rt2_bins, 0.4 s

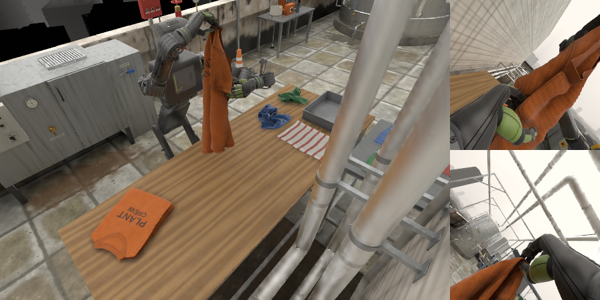R 495 -80 781, 20 89 -40, -29 45 85, 0, tips 16 45 122, 22 61 126, 4 60 125, -13 54 121, -28 56 109. L 500 -7 485, -80 -59 -10, -59 81 -6, 51, tips 15 -14 124, 21 -79 125, 4 -80 125, -12 -80 122, -27 -83 111. Base. Camera 1318 -796 1113, -54 49 -68, 70 72 -4

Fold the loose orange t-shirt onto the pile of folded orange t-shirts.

0 128 128 128 128 128 128 255 128 128 128 128 128 128 128 128 128 128 128 128 128 128 128 128 128 128 128 128 128 156 128 124 128 128 134 128 128 134 128 128 134 128 128 132 128 128 128 128
